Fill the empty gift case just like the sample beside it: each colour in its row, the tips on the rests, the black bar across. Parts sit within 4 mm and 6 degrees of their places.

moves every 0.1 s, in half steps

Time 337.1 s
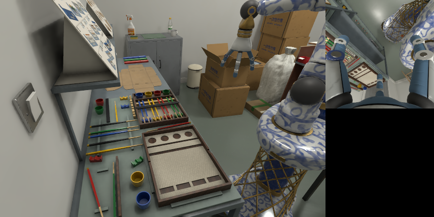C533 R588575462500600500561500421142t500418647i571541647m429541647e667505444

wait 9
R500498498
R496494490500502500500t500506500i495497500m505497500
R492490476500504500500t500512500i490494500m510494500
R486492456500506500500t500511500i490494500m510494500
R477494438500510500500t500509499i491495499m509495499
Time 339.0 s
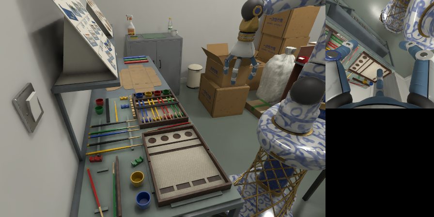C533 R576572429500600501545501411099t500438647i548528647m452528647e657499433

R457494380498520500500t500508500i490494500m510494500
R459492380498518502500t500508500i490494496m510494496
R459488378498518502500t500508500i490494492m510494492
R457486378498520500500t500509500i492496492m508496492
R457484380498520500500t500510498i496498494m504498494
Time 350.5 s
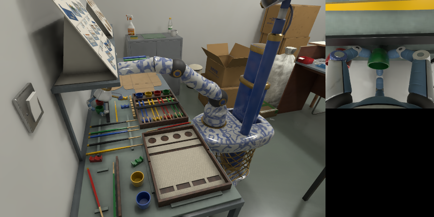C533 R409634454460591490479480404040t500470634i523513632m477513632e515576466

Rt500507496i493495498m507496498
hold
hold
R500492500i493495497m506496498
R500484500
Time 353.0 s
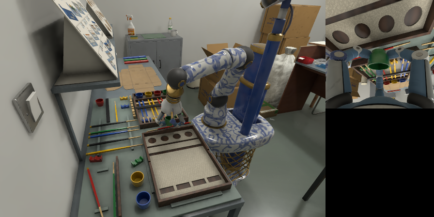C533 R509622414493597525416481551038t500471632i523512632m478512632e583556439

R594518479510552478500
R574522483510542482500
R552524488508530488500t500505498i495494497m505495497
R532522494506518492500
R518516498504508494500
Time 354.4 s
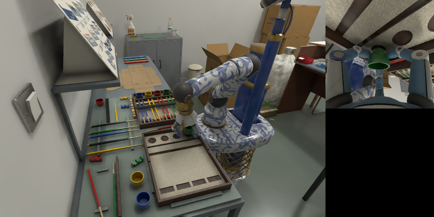C533 R528630410517594530438486577038t500470632i523511632m478512632e587561432

R502502502504500504500
R506504504508500508500m504495498
R504508502
R500510502
R500508502
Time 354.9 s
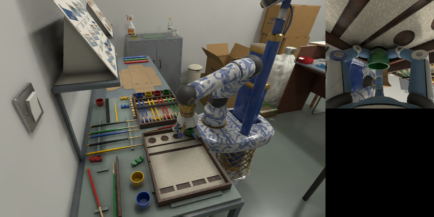C533 R529632411514593534438481576038t500470633i523511632m477511632e589562431

R502504500
R500502500
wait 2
Rt500505498i496496498m503497498
Rt500502499i499499499m501499499
Rt500500501i501500500m499500500
Rt500499501i501501500m499501500
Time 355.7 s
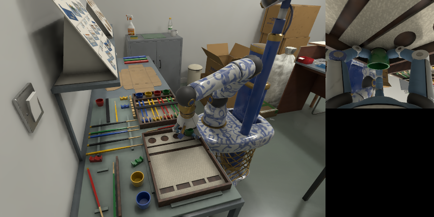C533 R529632411514593534438482576040t500470633i524512632m477512632e589562431

Rt500498503i502501500m498501500
Rt500497504i502501500m498501500
Ri502501500m497501500
Rt500497503m498501500
Rt500496503
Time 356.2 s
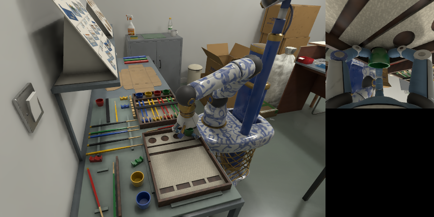C533 R529632411514593533438482577044t500469635i527513633m474513632e589562431

Rt500497501
Rt500498499
Rt500497499
Rt500497499
Rt500496499
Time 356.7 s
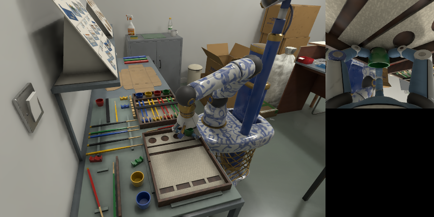C533 R529632411514593533438482577046t500467633i527514632m473513632e589562431

Rm501500500
hold
Rt500498500
hold
hold
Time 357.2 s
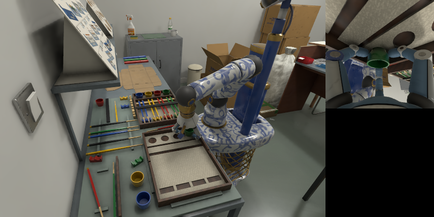C533 R529632411514593534438482576047t500464632i527514632m474513632e589562431

Rm500500501
hold
hold
Rt500500501
Rm500501501
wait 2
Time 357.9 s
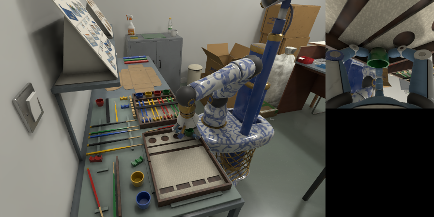C533 R529632410514593534438482576047t500464633i527514632m474513632e589562431

Rt500501500
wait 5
Rm499501500
hold
hold
hold
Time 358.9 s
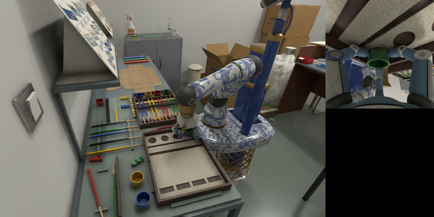C533 R529632410514593534438482576047t500465633i527514633m474513632e589562431

hold
hold
hold
Rm499501501
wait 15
R500498500t500497502i501500499m498502501
hold
R500498502t500498502i501500500m498502501
Rt500498502m498501501
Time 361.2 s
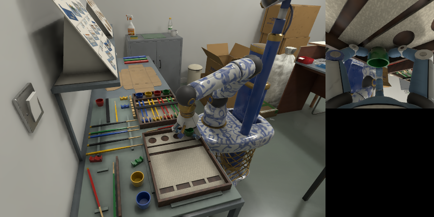C533 R529632411514593534438482577050t500463634i528514632m472514633e589562431

R500500500
hold
R500500500
R500498498m500500499
R502492494t500499501m501499499
R502488494
R500482496t500503502i502502503m499501502
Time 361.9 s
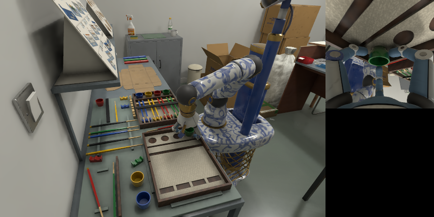C533 R529630410514593534438482576051t500462636i528514632m472514633e589562431

R498476498t500503501m499501502
R498472500i502502503m498502503
R500474500t500502499i501502502m499502502
R500476500t500501499
R500486500t500500499
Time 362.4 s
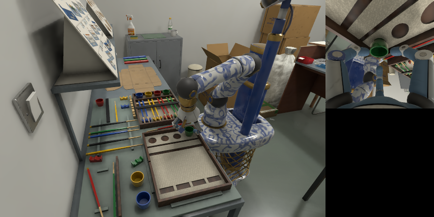C533 R529623409514593534438482576053t500466636i531517636m470517636e588560433

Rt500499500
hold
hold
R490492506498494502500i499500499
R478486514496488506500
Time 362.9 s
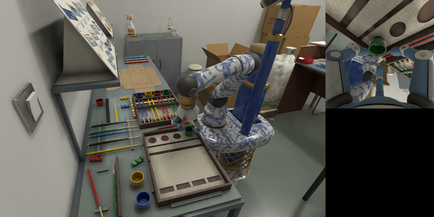C533 R528622410513593533437482575054t500465636i531517636m470517636e588560434

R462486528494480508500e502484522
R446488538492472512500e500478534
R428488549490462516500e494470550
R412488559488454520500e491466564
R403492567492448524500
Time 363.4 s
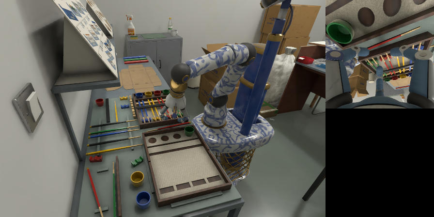C533 R508618423488596525418477552053t500465636i530517635m470517636e586553445

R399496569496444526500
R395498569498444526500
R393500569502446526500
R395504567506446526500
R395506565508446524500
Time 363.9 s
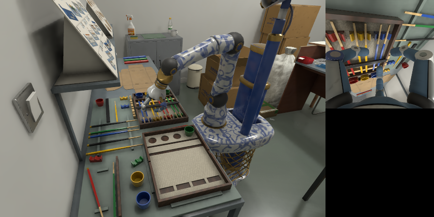C533 R478618441458590512410457505053t500465636i530517635m470517636e578546465

R391506565512446524500
R391506563514448524500
R392508561516450522500
R392510561518452520500
R392512561522452518500
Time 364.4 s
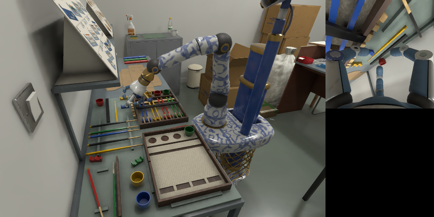C533 R448621458439579500428445457053t500465636i530517635m470517636e566547465

R392514559524452514500
R390518557526452508500
R386522553528450504500
R386524547528448496500
R392526541526450488500
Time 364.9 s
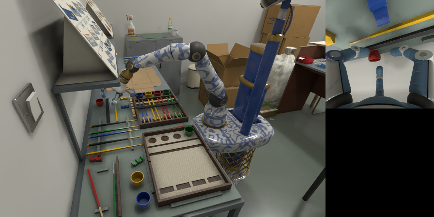C533 R418626471441580492459462417053t500465636i530517635m470517636e538556468

R410526529522456482500
R432522517516464480500
R456516508512474482500
R472512504508484486500
R484506502504492490500
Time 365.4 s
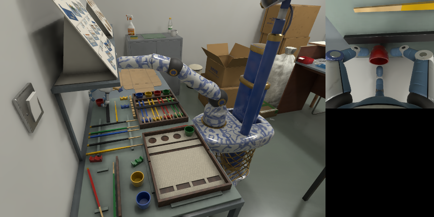C533 R404631474458590490477479405053t500465636i530517635m470517636e513577474

R490504500502494494500
R496502500
hold
hold
hold
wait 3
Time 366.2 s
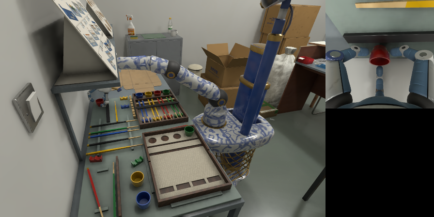C533 R404632474460591490479480404053t500465636i530517635m470517636e510581475

R500502500
R500504500498500500500
R500506498
R500508500
R500506500
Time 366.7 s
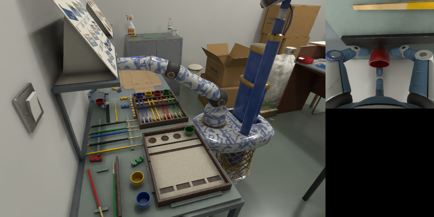C533 R403634474460591489479479404053t500465636i530517635m470517636e510581475

R500504500
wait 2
Rt500505497i496498497m505497497
Rt500510497m509495497
Rt500504497i496498498m504498497
Ri497498499m502499499
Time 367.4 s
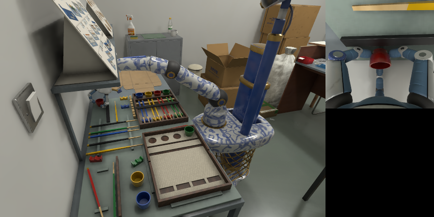C533 R403634474460591489479479404043t500472634i527516633m475514634e510581475

Rt500495502m503499499
Rt500499501i495497497m506497497
Rt500502500i493496496m509495496
Rt500504499
Rt500505498i494497498m507496498
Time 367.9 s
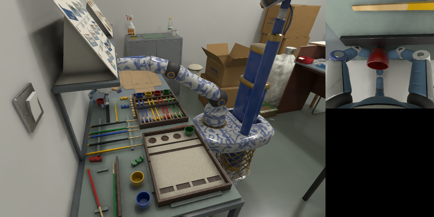C533 R403634474460591489479479404038t500469634i523513631m479512631e510581475

Rt500505497m506497498
hold
hold
R500490500i494497498m505496497
R500484498500500502500
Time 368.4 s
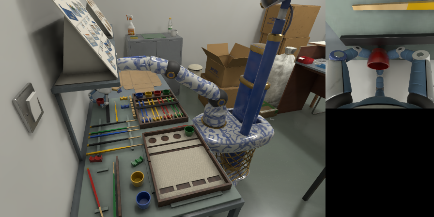C533 R403633474460591489479479404038t500470633i523513631m480512632e510581475

R502486490500502508500
R510490476500506514500
R524490456498512522500e562434451
R538488440494520526500
R557484426490530522500
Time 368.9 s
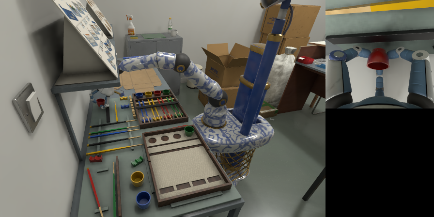C533 R407630465445583491474473407037t500470633i522513631m479512632e523568466

R575482417484540516500
R591482413478546506500
R599482417474550498500
R603484423472556490500e587482437
R607484427470560482500e580490441
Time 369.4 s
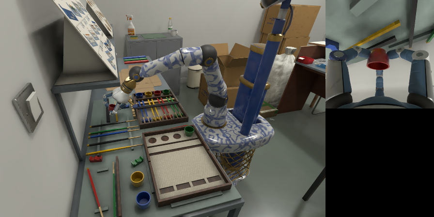C533 R432625443439579500440454435037t500470633i522513631m479511632e549556451

R609484431472562478500e572496451
R611486437474564476500i495496498m506497497e564502459
R616488439478568472500e556508462
R616490441480570470500e546512462
R616492443484572470500e538516462
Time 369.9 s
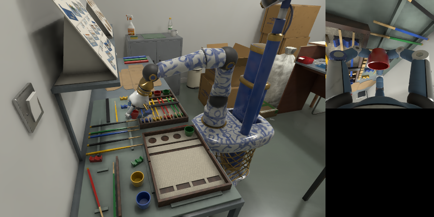C533 R464621426461592509408461496037t500470633i523512632m480512632e567556440

R616494447488572470500e530520462
R614498451494574470500
R612502453500574470500
R610508455504572470500
R604512459508568470500
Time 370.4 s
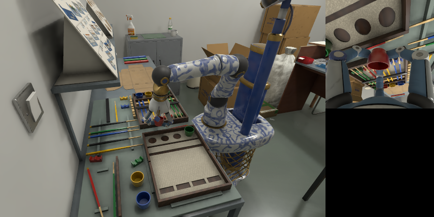C533 R496622413495598519421485559037t500470633i523512632m480512632e575561431

R590518465510558474500
R572524471512548480500
R550528482510534486500
R530526490506520490500
R516520496
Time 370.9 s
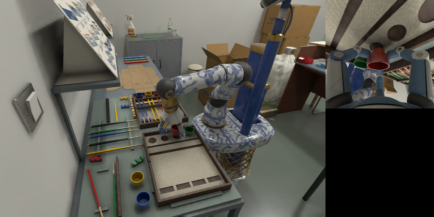C533 R514628407519595523448489585037t500470633i523512632m480512632e577567425

R506512498500504496500
R502506500500502498500i494496497m505496497
R500502500
hold
hold
hold
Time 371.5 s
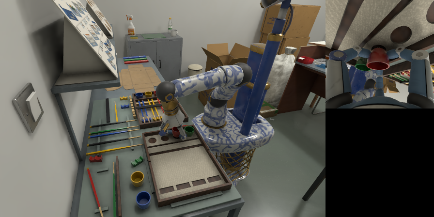C533 R515630406520595523449490585037t500469633i523512632m479511631e577567424

hold
hold
R502502502504500504500
R504504502508500506500e516512488
R504506500506500504500
R500508500
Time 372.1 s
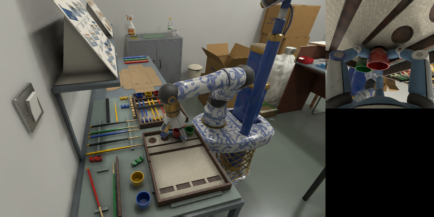C533 R516631407518595527449485585037t500469633i523512632m479511631e579569422

R498506502
R500504500
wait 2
R500500500
hold
Rt500503499i496497497m504497498
Rt500501499i498499499m501499499
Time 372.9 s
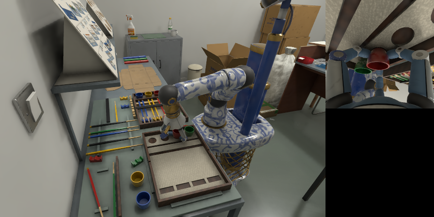C533 R516632407518595527449485585037t500469633i523512632m479511631e579569422

Rt500500501i501500500m499500500
Rt500499502i501501500m499501500
Rt500499502i502501500m499501500
Rt500498503i502501500m498501500
Rt500497504i502501500m498501500
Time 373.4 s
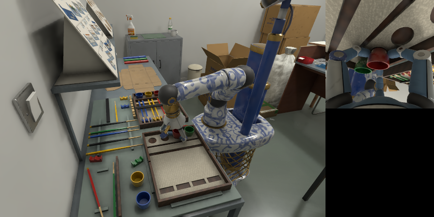C533 R516632407518595527449485585042t500468635i525513632m477513632e579569422

Rt500496504
Rt500495503
Rt500494502
Rt500497499
Rt500495500
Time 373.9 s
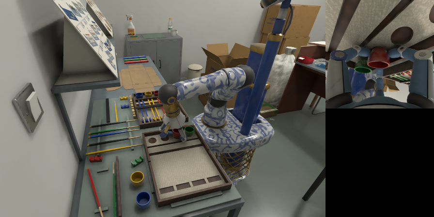C533 R516632407518595526449486585044t500467635i527514632m476513632e579569422

Rt500496499
Rt500495500
Rt500495500
hold
hold
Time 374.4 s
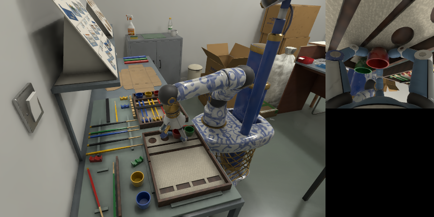C533 R516632407518595527449485585047t500463634i527514632m476513632e579569422

hold
hold
hold
Rt500499501
hold
hold
hold
hold
hold
hold
Rt500500501
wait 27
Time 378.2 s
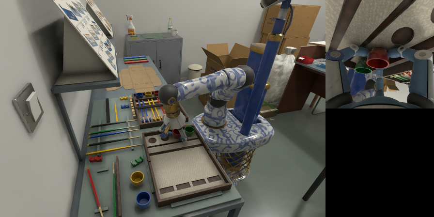C533 R516632407518595527449486585047t500463634i527514632m476513632e579569422

R500498498t500497503i503502504m497502501
R500494496i504503505m494504505
R500488496t500496502
R500482496t500497501i502502502
R500476498t500502501m498501501
